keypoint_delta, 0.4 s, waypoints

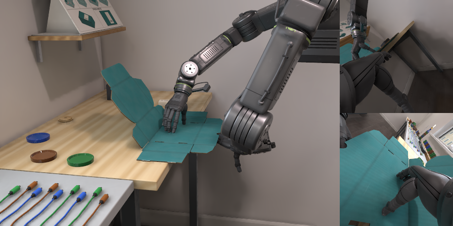R 18 429 1324, -7 100 0, -43 -3 -90, 81, tips 12 -12 103, 17 88 105, 3 90 104, -10 90 102, -23 85 87. L 180 520 1251, -22 89 40, 42 46 -78, 81, tips 13 31 89, 18 -110 90, 4 -110 90, -11 -111 88, -26 -106 69. Base. Camera 1221, -1 28 96, 100 3 0

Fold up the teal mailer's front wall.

R499510499503497503503501503t502501501i500501499m501500501r500500500l500502498 L490437518529499448517542460t500500500i500500500m500500500r500499500l500500500 B500500500
